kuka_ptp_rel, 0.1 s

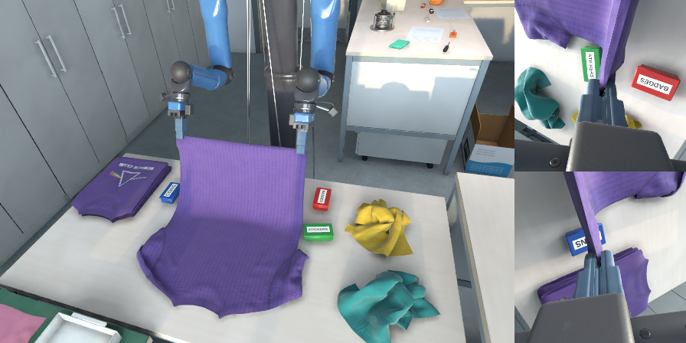R joints 2 -4 126 1 -96 -92, 476 -227 1063, 43 0 -90, 90 0 43, 4. L joints 1 -5 126 0 -96 -91, 475 221 1063, 43 0 -90, -90 0 -43, 4. Torso joints 832. Base. Camera 1358 420 1713, -72 -30 -63, -32 95 -8

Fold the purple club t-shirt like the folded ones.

R: PTP_REL {A1 0.01, A2 -0.91, A3 -0.92, A4 -0.04, A5 0.45, A6 -0.06}
R: GRIP(5.9)
L: PTP_REL {A1 0.11, A2 -0.93, A3 -0.90, A4 0.03, A5 0.46, A6 -0.11}
L: GRIP(6.0)
